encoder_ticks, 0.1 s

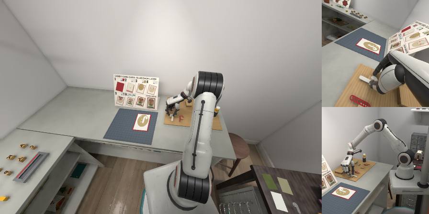R joints 29 40 92 18 80 -131, 569 -127 839, -21 11 -97, 47 88 0, 8, tips 21 45 177, 22 87 178, 9 62 106, -14 57 94, -30 56 85. Torso joints 498. Base. Camera 19 132 1566, 66 -20 -73, -29 -96 0
2375,2503,3096,2250,2960,554,8,21,45,177,22,87,178,9,62,106,-14,57,94,-30,56,85,498,0,0,2048

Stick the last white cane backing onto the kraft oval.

2375,2504,3097,2252,2956,553,9,21,45,177,21,89,178,8,62,105,-14,57,93,-31,56,84,498,0,0,2048
